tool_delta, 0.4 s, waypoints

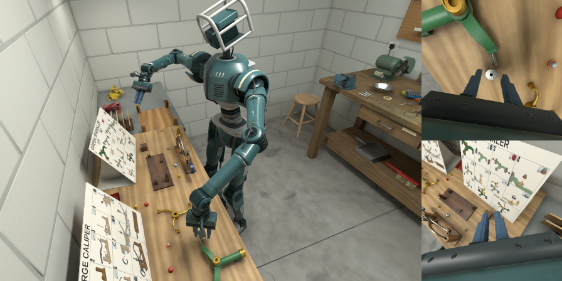R -447 619 1262, -27 72 -64, -92 1 40, 13. L -54 852 545, -1 100 0, -99 -1 16, 40. Base. Camera 896, -1 58 81, 100 2 0

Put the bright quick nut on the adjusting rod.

R500500500 L500500518501500501500 B499500500
